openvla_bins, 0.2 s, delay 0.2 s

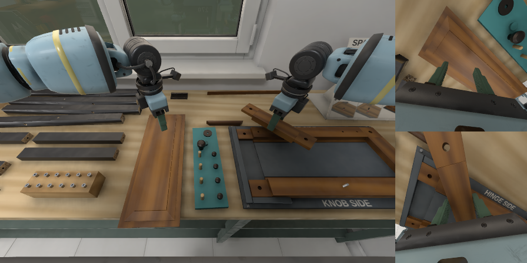R 268 -32 510, 1 65 76, 73 -52 44, 51. L -127 -37 502, 1 66 75, 48 66 -58, 60. Base. Head 0 49. Camera 444, 0 -66 -75

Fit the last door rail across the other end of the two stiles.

104 150 110 128 161 166 96 128 128 128 128 128 128 138 128 128 128 128 128
